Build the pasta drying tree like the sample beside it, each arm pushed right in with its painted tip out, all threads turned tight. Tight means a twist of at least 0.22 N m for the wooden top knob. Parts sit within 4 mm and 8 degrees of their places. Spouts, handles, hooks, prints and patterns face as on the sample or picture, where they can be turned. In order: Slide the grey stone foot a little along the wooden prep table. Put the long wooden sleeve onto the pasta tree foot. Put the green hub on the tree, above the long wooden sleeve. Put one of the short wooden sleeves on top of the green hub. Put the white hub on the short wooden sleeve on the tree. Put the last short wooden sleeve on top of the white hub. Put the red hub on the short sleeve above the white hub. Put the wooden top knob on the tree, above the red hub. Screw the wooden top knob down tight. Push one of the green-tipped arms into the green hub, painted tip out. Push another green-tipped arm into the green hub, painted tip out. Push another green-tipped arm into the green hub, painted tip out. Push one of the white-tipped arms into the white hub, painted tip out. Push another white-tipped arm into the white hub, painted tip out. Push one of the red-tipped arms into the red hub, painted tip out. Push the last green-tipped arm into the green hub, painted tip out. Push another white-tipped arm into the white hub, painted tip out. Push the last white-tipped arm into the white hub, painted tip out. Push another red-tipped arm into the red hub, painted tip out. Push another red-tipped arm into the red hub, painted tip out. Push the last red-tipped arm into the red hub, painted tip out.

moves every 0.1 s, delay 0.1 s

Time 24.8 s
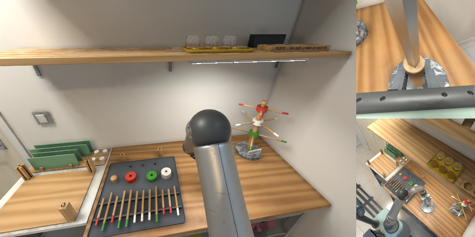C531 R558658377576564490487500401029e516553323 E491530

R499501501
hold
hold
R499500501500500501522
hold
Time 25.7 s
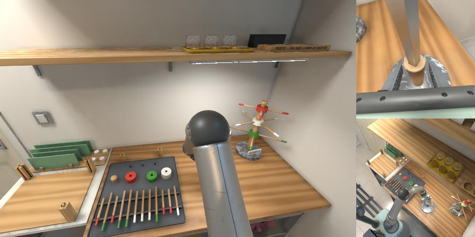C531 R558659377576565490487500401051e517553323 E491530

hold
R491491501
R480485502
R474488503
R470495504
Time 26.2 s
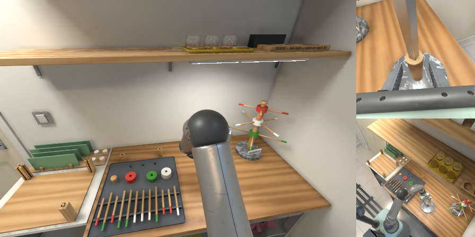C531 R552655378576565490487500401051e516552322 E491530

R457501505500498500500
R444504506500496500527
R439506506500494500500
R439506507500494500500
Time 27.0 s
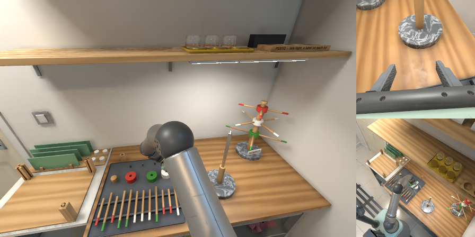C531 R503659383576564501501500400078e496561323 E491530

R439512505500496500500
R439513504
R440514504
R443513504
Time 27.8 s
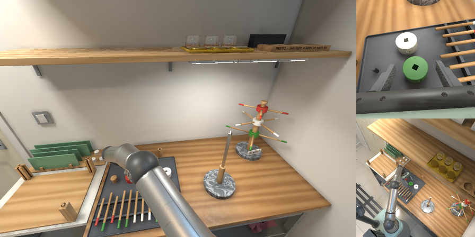C531 R458669386576564505506500400078e472590327 E491530

hold
hold
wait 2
R500500501
hold
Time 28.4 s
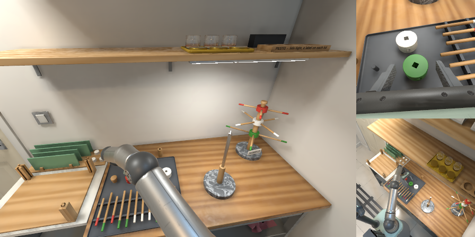C531 R458669386576564505506500400078e471591327 E491530

R501500501
hold
hold
hold
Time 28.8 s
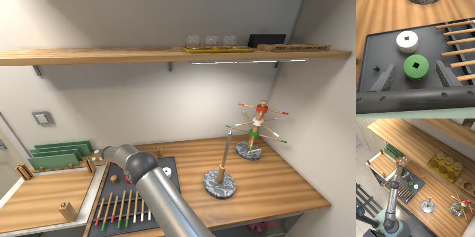C531 R458669386576564505506500400078e471591327 E491530

R506509500
R513519501
R515522501
R512519501
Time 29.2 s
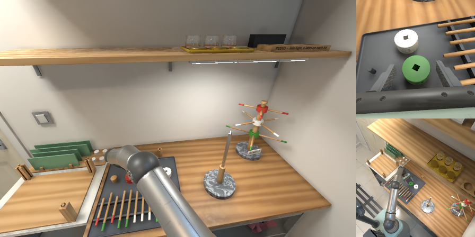C531 R463676386576564505506500400078e472592328 E491530

R506511500
hold
hold
R500500500500500500460
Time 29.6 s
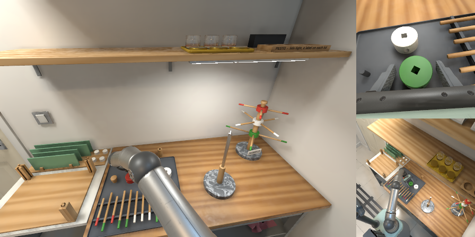C531 R464679387576564505506500400078e473593329 E491530

R501500500500500500460
R501500500500500500460
R500500500500500500490
R500500500500500500490
R500500500500500500490
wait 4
R500490500
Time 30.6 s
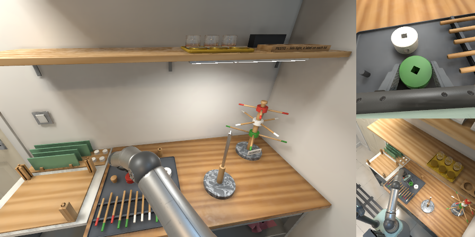C531 R465679387576564505506500400058e473592329 E491530

R503479500
R512470498
R522465496500501500500e519465495
R531457494500502500500
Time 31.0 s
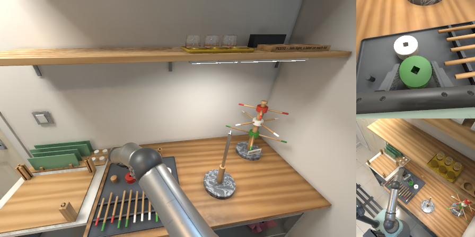C531 R467671386576564505506500400058e475585327 E491530

R536451493499503500500
R538449493499504500500
R538450493500505500500
R538450493500505500500
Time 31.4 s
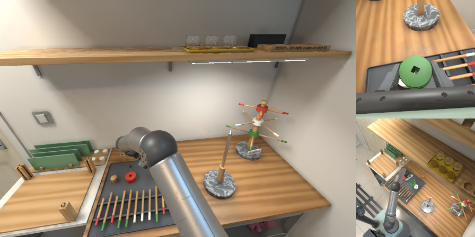C531 R482650383576565502502500400058e487566322 E491530

R538450493500505500500
R539450493500505499500
R539450493500505499500
R539450493500505500500
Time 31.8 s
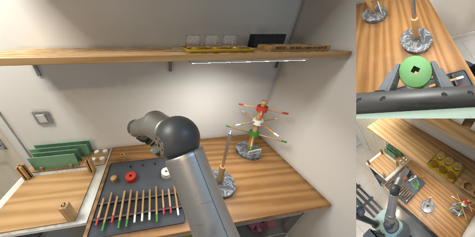C531 R502625380576565496494500400058e502548311 E491530

R539450492500504500500
R539450492500504499500
R538451493500505499500
R538452493499504499500
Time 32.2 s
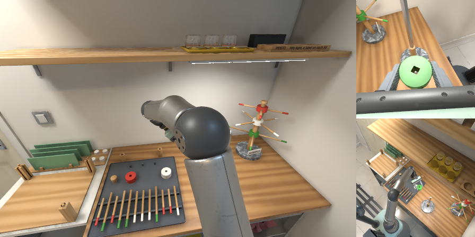C531 R517605377575565491488500401058e510541304 E491530

R538454493499503499500
R530464495
R520476497
R510488499
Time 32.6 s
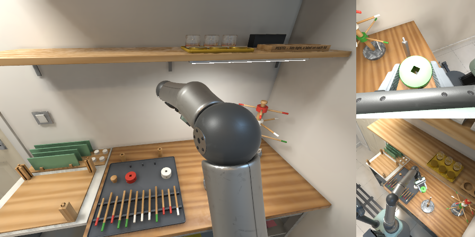C531 R534584374575565487483500401058e518536296 E491530

R503496500
hold
hold
hold
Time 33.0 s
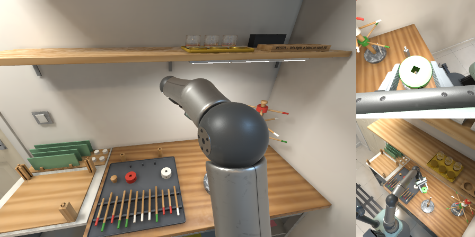C531 R535583373576564487483500401058e519536295 E491530

hold
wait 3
R514500501
R530501504
R541502506
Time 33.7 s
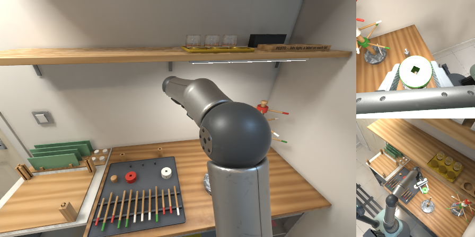C531 R540583374576564487483500401058e519536295 E491530

R543503506
R535505505501500500500
R524507503
R512510502
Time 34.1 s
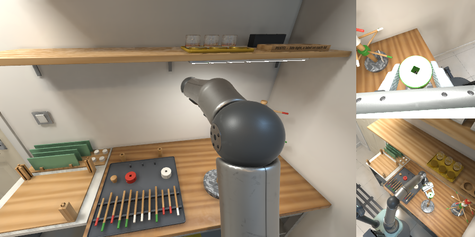C531 R557585376575565487483500401058e524535295 E491530

R503513501
R499513500
R499512499
R500510500
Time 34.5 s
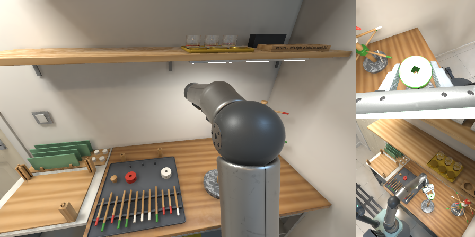C531 R558590377575564487483500401058e524535296 E491530

R500509500
R500506500
hold
hold
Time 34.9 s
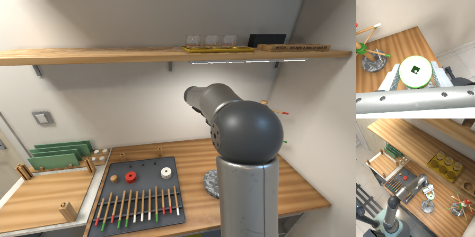C531 R558593377575564487483500401058e524535296 E491530

R500513500
R500528500
R500539500
R500544500
